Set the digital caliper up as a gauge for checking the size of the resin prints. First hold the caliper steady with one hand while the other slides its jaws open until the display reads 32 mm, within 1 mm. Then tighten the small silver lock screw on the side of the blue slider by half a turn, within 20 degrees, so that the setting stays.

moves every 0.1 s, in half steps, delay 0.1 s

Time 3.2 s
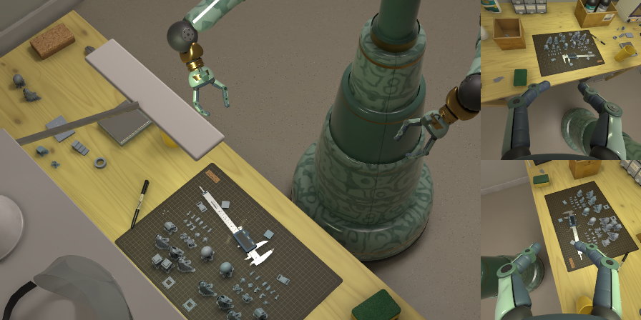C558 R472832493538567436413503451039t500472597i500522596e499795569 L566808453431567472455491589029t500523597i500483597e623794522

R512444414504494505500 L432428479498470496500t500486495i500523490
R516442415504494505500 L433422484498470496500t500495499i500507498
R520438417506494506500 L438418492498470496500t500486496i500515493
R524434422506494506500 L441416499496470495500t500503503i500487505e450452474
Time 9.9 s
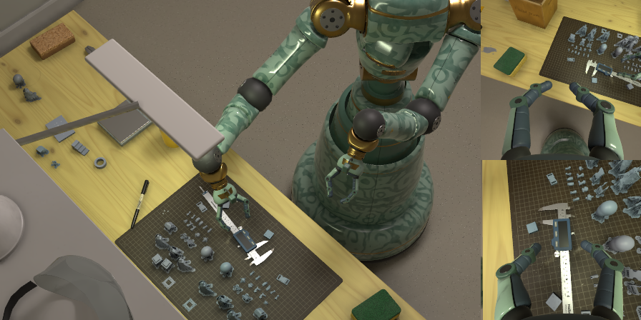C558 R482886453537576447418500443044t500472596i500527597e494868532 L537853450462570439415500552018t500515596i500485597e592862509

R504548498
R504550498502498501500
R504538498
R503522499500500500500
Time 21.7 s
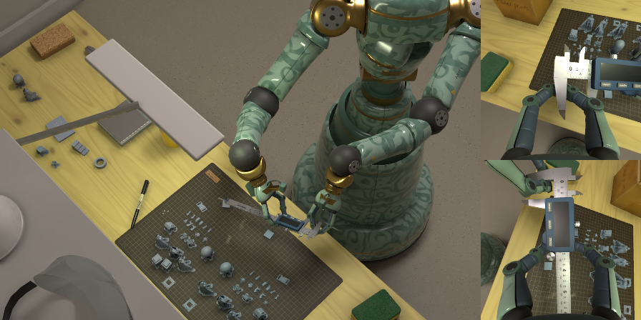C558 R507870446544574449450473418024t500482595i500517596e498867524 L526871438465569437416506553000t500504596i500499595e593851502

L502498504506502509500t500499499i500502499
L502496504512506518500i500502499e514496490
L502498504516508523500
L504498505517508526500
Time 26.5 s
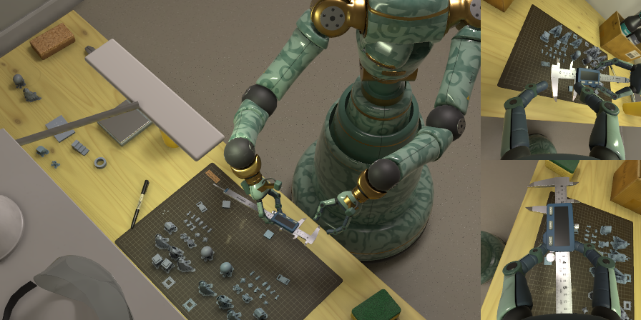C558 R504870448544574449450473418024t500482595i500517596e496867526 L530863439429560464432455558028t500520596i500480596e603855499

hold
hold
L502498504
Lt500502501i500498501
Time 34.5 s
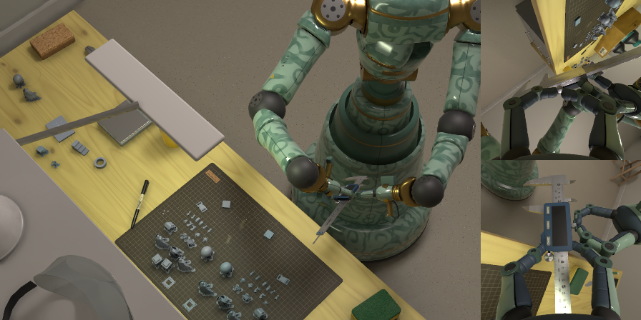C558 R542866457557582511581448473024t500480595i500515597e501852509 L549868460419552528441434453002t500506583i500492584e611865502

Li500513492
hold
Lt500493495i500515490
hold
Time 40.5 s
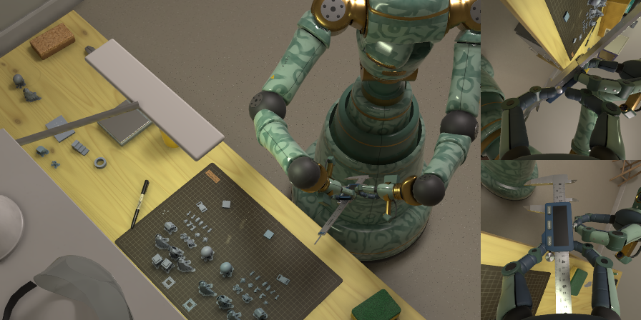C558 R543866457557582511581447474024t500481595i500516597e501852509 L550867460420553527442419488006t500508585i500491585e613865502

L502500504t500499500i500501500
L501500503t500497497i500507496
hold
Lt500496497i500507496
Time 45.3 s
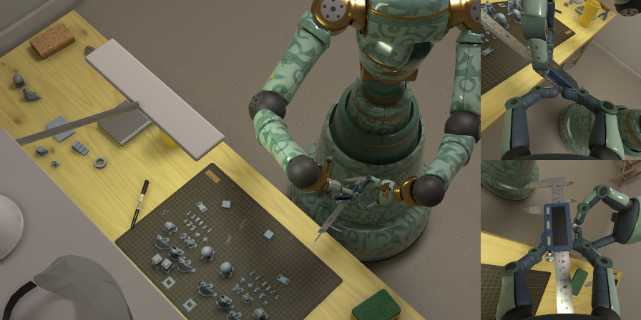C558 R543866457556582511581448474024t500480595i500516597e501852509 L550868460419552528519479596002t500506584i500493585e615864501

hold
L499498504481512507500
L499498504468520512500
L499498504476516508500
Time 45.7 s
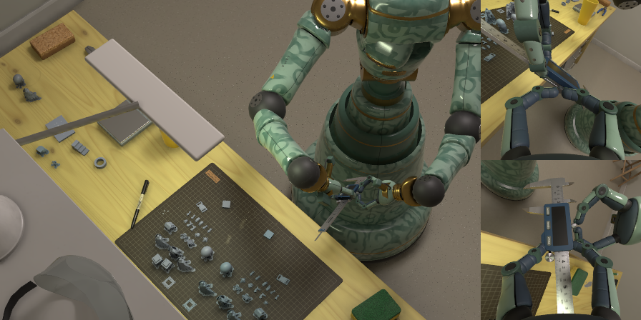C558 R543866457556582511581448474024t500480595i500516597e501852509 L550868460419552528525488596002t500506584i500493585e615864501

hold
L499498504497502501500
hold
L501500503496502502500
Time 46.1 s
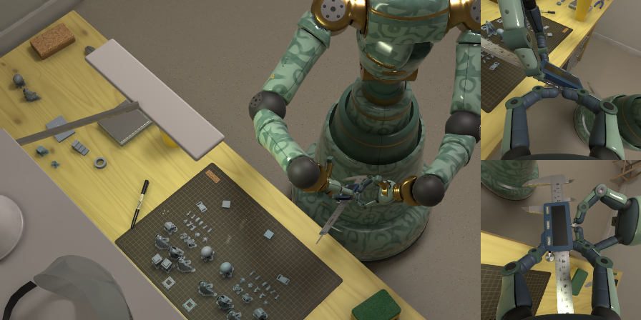C558 R543866457556582511581448474024t500480595i500516597e501852509 L550868460420553528530495595002t500506584i500493584e615864501

L501500503483512508500
L499500504471520512500
L499498504476516508500
hold
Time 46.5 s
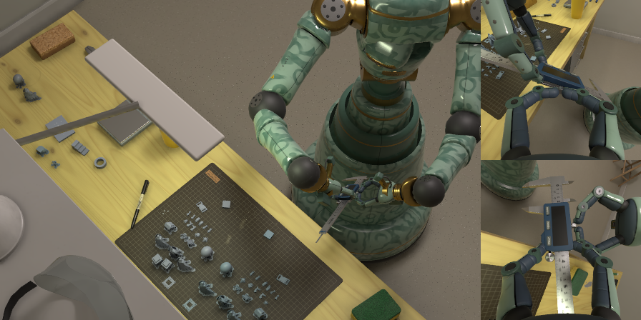C558 R543866457556582511581448474024t500480595i500516597e501852509 L550868460419552528538510592002t500506585i500493584e615864501

hold
L499500504522486493500
L499500504541474486500
L501500503531480490500
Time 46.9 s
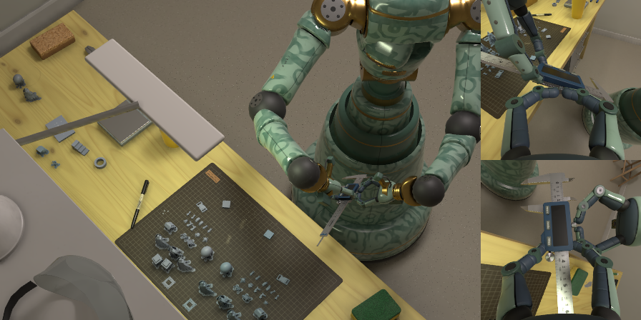C558 R543866457556582511581448474024t500480595i500516597e501852509 L550868461419552528533501594002t500506585i500493584e615864501

L501500503512492496500
hold
Lt500485486i500522478
L501502503496502502500
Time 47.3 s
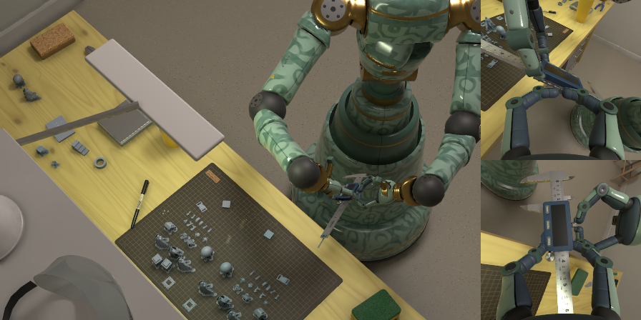C558 R543866457556582511581448474024t500480595i500516597e501852509 L550868461419552528528491596002t500506585i500493584e615864501

L501502503472518510500
L501500503449532519500
L499498504459526514500
L499500504482512505500
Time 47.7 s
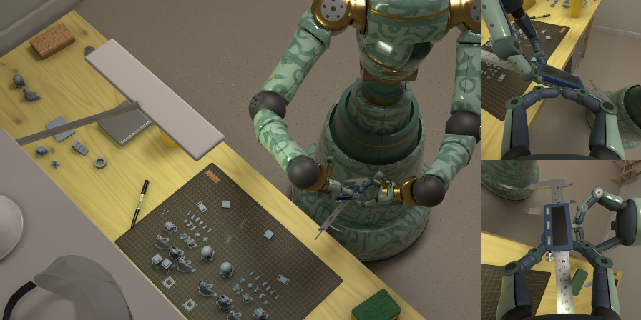C558 R543866457556582511581448474024t500480595i500516597e501852509 L550868460419552528541515590002t500506585i500493584e616864501

hold
hold
L502496504t500488490i500519485
L506494502t500495497i500508496
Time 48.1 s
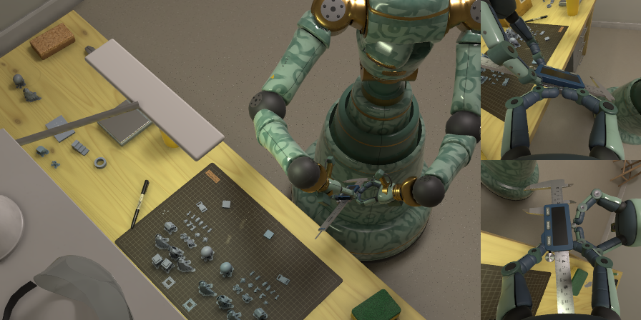C558 R543866457556582511581448474024t500480595i500516597e501852509 L550868460420552528543519588002t500506585i500493584e616864501

L507494500507496497500t500501500i500499500
L506494502518488495500t500503500i500497500
L506496502542472487500t500504500i500496500
L506496502565458479500t500504500i500497500
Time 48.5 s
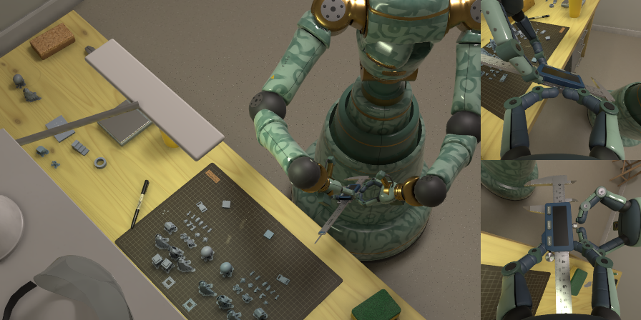C558 R543866457557582511581447474024t500481595i500516597e501852509 L551867460419552528538509592005t500508585i500492585e616863501

L503498502576450474500
L503498502578448473500
L503498502578450473500
L502498504578450473500e499496497
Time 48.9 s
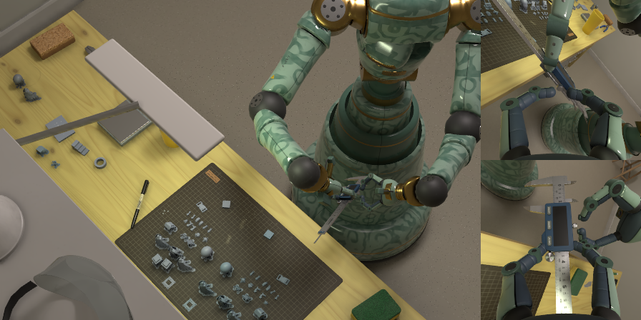C558 R543866457557582511581447474024t500481595i500516597e501852509 L551867460419552528500453588010t500511585i500490585e615864501

L499498504578448473500
L501500503576450474500
L498500503559462480500
L498500503539474488500
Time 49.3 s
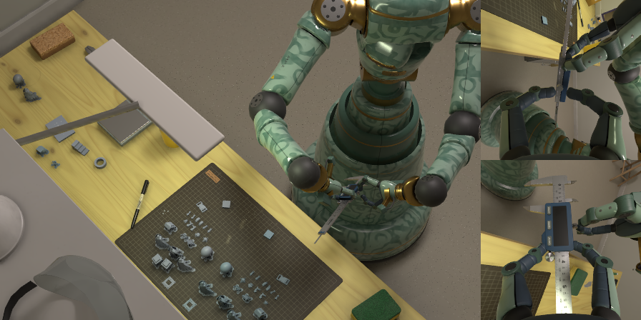C558 R543866457557582511581447474024t500481595i500516597e501852509 L551867460420553528462419544010t500511585i500490585e615864501

L499500504521486495500
hold
hold
hold
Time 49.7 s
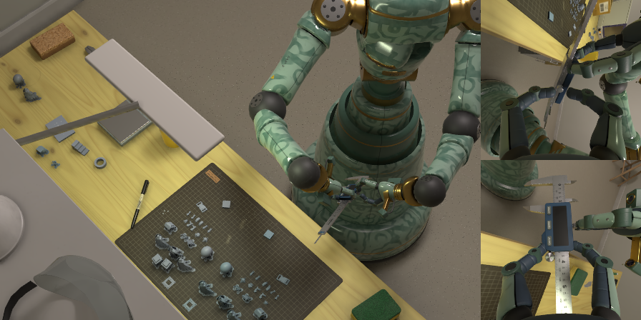C558 R543866457557582511581447474024t500481595i500516597e501852509 L550868460419552528456415530010t500511585i500490585e614865502

L501500503497502501500t500494500i500505500
L501500503494502501500
L501500503i500505500
L501500503t500501499i500501499
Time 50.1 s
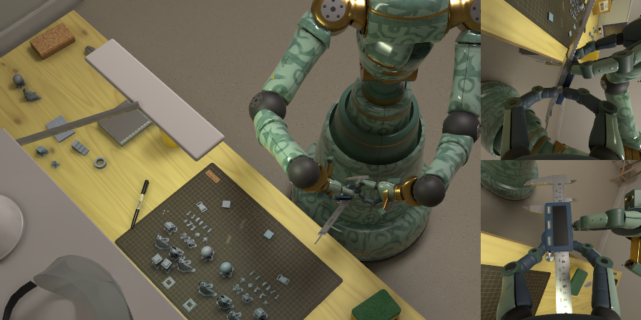C558 R543866457557582511581447474024t500481595i500516597e501852509 L550868460419552527456416532003t500507585i500493585e614865502

L499500502t500495495i500510493
Lt500489490i500518485
L501500503t500485487i500521479
hold
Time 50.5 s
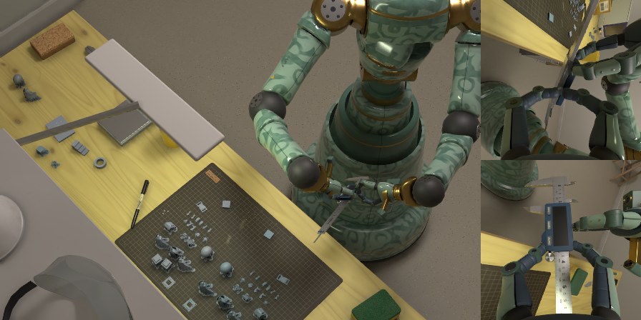C558 R543866457557582511581447474024t500481595i500516597e501852509 L550868460419552527456416532002t500507584i500493584e614865502

Li500522479
hold
L501498503493504503500
L501498503466522511500
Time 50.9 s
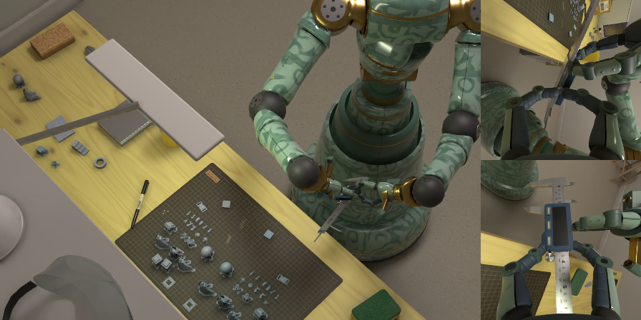C558 R543866457556582511581448474024t500481595i500516597e501852509 L550868460419552527457416533002t500506584i500493584e614865502

L501498503438540521500
L501498506422550527500
L501496506418554529500
L499498504419554527500
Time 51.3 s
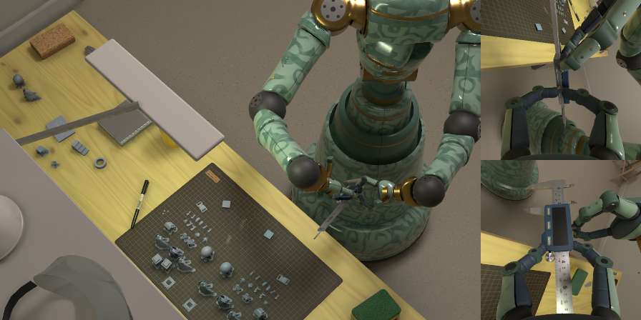C558 R543866457556582511581448474024t500480595i500516597e501852509 L550868460419552527484436575002t500506584i500493585e615865501

L501498503423550525500
L501498503450532517500
hold
hold
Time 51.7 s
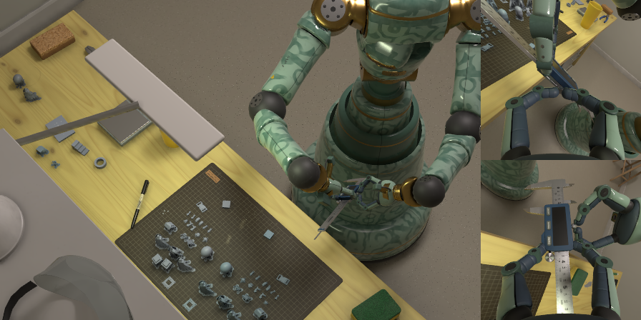C558 R543866457556582511581448474024t500480595i500516597e501852509 L550868460419552527516474595002t500506584i500493585e615864501

hold
L499498504476516508500
L499498504453530516500
L499498504443536520500
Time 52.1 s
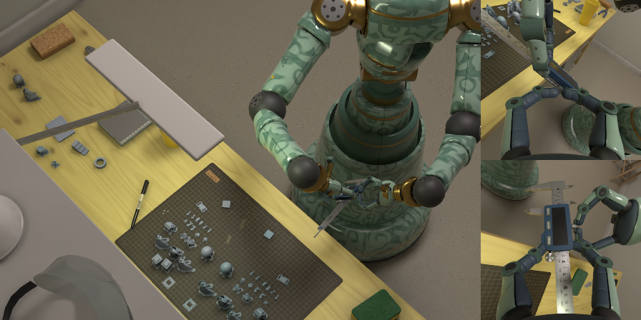C558 R543866457556582511581448474024t500480595i500516597e501852509 L550868460419552527524486596002t500506584i500493584e615864501

L499500504446534519500
L499500504465522513500
hold
L501498503497502501500
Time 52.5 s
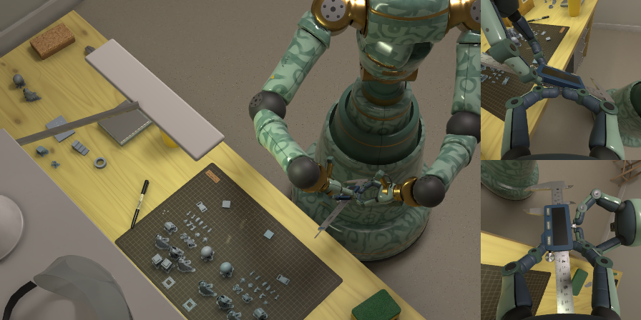C558 R543866457556582511581448474024t500480595i500516597e501852509 L550868460419552527542518589002t500506584i500493584e616864501

hold
Lt500488491i500518485
L502498504t500496497i500508496
L505496503501500498500t500501500i500499500
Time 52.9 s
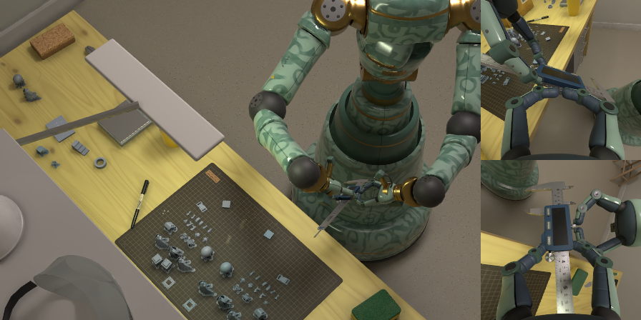C558 R543866457556582511581448474024t500480595i500516597e501852509 L550868460419552527542519589002t500506584i500493584e616864501

L513490499509494497500t500503500i500497500
R499496502501502498500t500530484i500463470 L521486497516488494500t500506500i500495500
R477500502505514496500 L533478493512492496500t500510500i500491500
R450504500509528494500 L542470492
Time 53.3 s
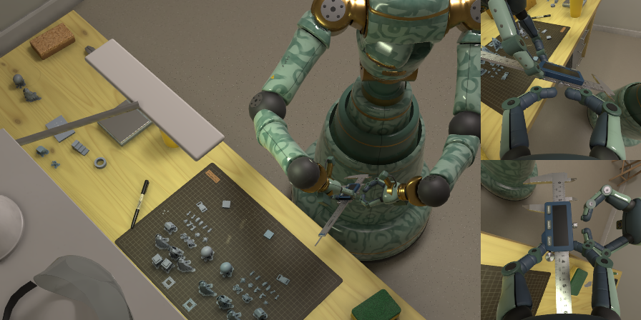C558 R543866457557581510580447472024t500481595i500516597e501852509 L553866459419552527538511592009t500511584i500490585e617863500

R425506500514542493500 L544464491
R413508500518552491500 L545462494t500501500
R412510501519554489500 L544462496
R415512501519556489500 L540462498
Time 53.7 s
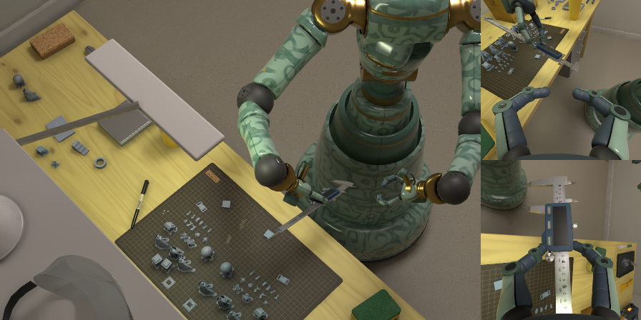C558 R526868456564577500563447443024t500481595i500516597e494853516 L562859457419552527538510592022t500517584i500484585e622861498

R421514500521556490500 L533466501
R425516500521556490500 L525474502
R431518499519556489500 L512484503
R435518500519556489500
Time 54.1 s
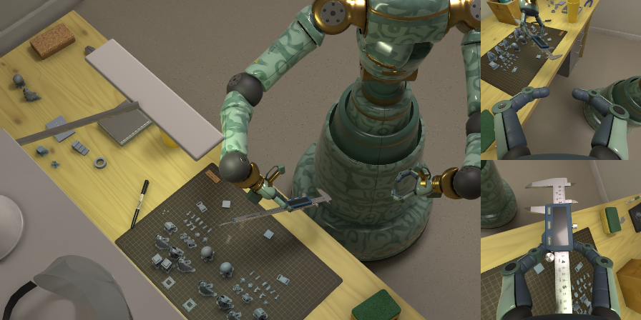C558 R509871455567573484529455416024t500481595i500516597e488853524 L568853457419552527538510592022t500517584i500484585e626858497

R441518501519554489500 L502498504
R446520502519554489500
R450522503521556490500
R453522502521556490500e488498521
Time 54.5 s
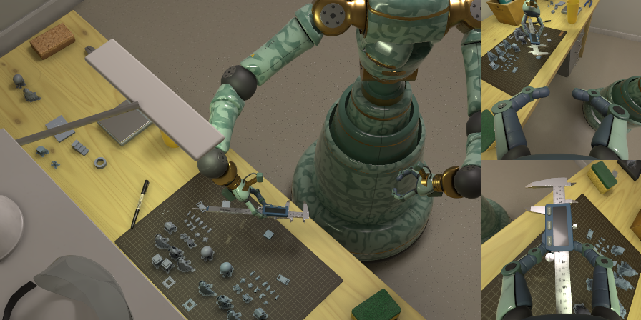C558 R496876455563571468488467406024t500481595i500516597e484853529 L568853457419552528538510592022t500517584i500484585e626858497

R460524502519556489500e489498519
R464526503518556491500
R467526502518556491500
R473528501519554489500
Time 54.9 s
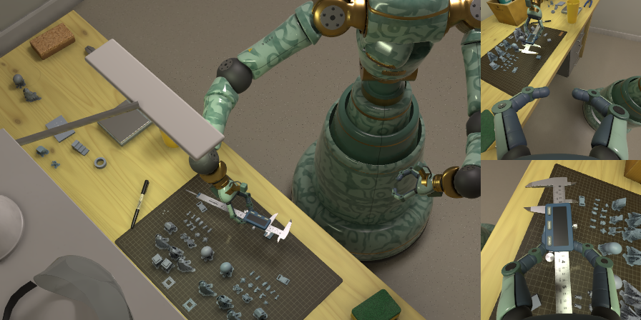C558 R487882454551572454449483416024t500481595i500516597e482853535 L568853457419552528538510592022t500517584i500484585e626858497

R479532503519554489500
R483534503518550491500
R486544503512532493500
R489552502
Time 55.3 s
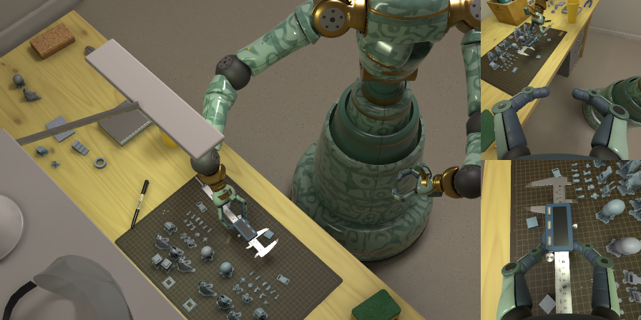C558 R482890454539576447421498439024t500481595i500516597e481854538 L568853457419552528538510592022t500517584i500484585e626858497

R494542501
R501526503
R502512504
R502504504
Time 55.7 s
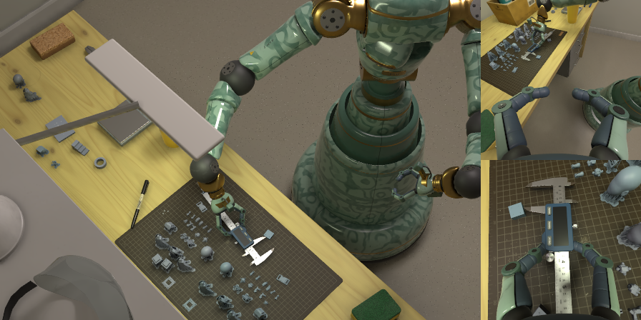C558 R480899454538576447419499441024t500481595i500516597e483858537 L568853457419552528538510592022t500517584i500484585e626858497

R502500501
hold
R502498504
hold
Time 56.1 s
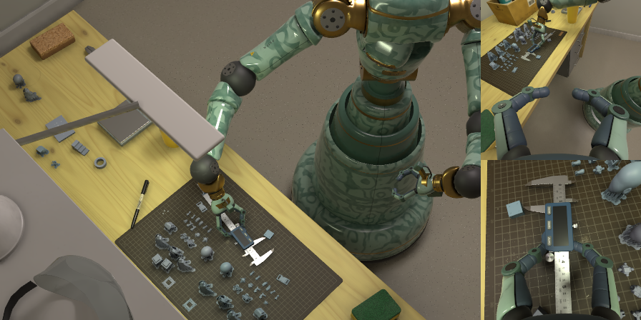C558 R480899454538576447419499441024t500481595i500516597e484858537 L568853457419552528538510592022t500517584i500484585e626858497

hold
Rt500524490i500468480
Rt500509498i500487496
Rt500499500i500501500
Rt500497500i500503500
Rt500495500i500504500
R502498501t500487500i500514499
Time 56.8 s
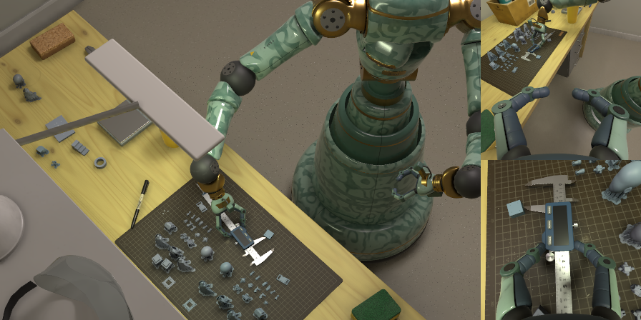C558 R480899454538576447420499441030t500478596i500519597e484858537 L568853457419552528538510592022t500517584i500484585e626858497

Rt500490501i500512500
Rt500495501i500508500
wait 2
Rt500501500
R503494502
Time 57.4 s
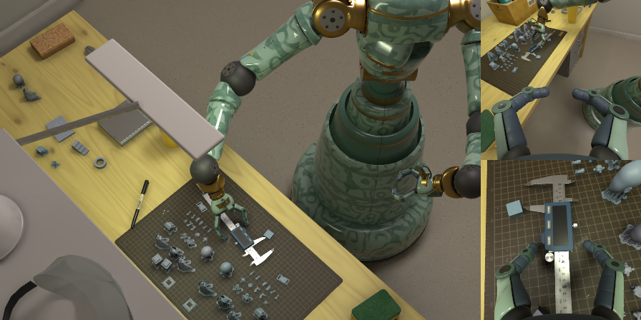C558 R480899454538576447419499441050t500469597i500530597e484858537 L568853457419552528538510592022t500517584i500484585e626858497

R502490504
R501474506
R497456508
R492438516
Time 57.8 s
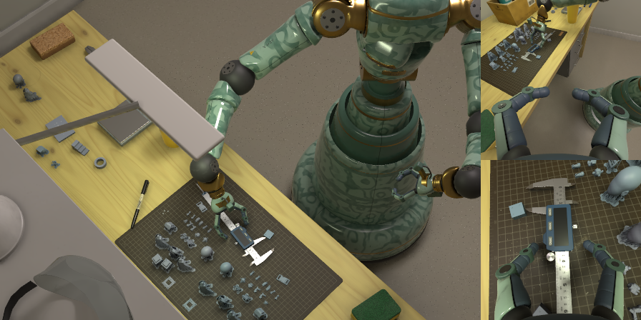C558 R480897454538576447419499441050t500469597i500530597e483857538 L568853457419552528538510592022t500517584i500484585e626858497

R486430524
R486440524
R491458520
R496476514
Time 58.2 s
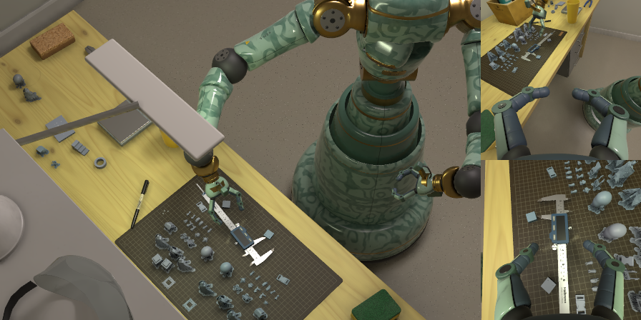C558 R477884458538576447419499441050t500469597i500530597e478851542 L568853457419552528538510592022t500517584i500484585e626858497

hold
hold
hold
hold
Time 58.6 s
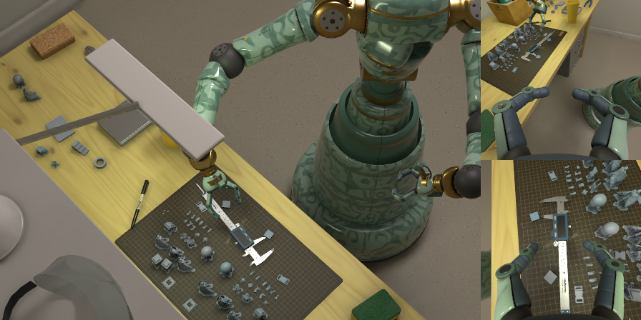C558 R477882459538576447419499441050t500469597i500530597e477849544 L568853457419552528538510592022t500517584i500484585e626858497

hold
hold
hold
hold
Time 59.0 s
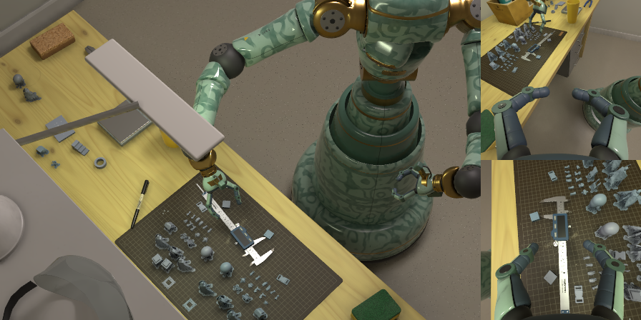C558 R477882459538576447419499441050t500469597i500530597e477849543 L568853457419552528538510592022t500517584i500484585e626858497

hold
hold
hold
hold
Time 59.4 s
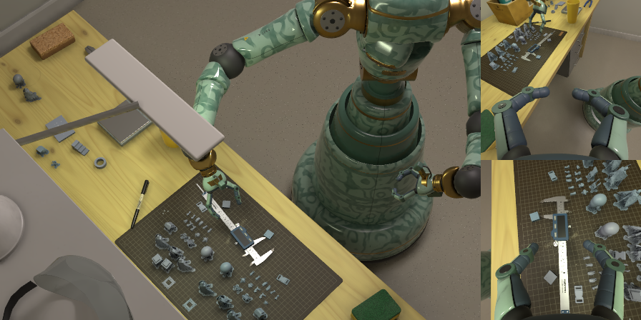C558 R477882459538576447419499441050t500469597i500530597e477850543 L568853457419552528538510592022t500517584i500484585e626858497

hold
hold
hold
hold
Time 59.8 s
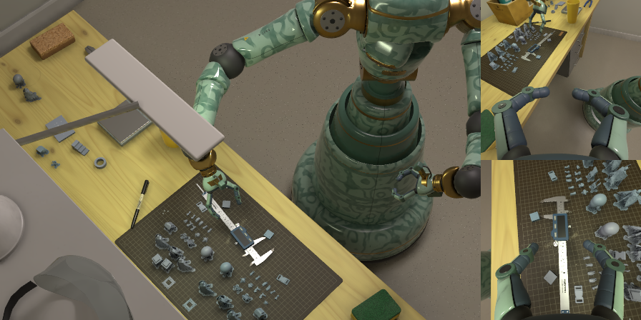C558 R477882459538576447419499441050t500469597i500530597e477850543 L568853457419552528538510592022t500517584i500484585e626858497

done
